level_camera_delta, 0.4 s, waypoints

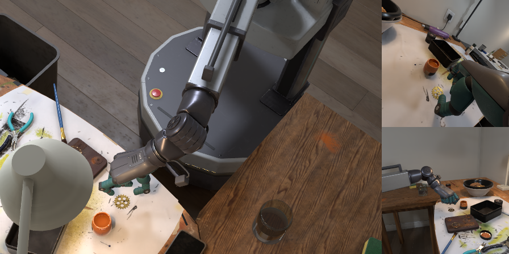R 16 1330 642, -8 99 -14, -98 -10 -17, 23, tips 16 19 106, 16 77 105, 6 36 87, -8 31 78, -19 32 71. Camera 1367, 11 84 53, 99 -13 0

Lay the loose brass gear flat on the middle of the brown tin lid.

R501544499515500494499t500500500i500500500m500501500r500500499l500500500
